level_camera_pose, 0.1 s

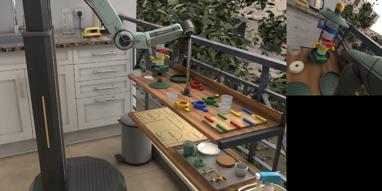R 196 452 1730, -15 99 4, 15 -2 99, 115, tips 19 -25 140, 27 137 142, 5 138 143, -16 139 138. Base. Camera 570, 0 36 93, 100 -1 0
R549613682485599504515498599115t500500500i500500500m500500500r500500500 B500500500

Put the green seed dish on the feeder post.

R554618684483599503507498600115m500501500r500500499
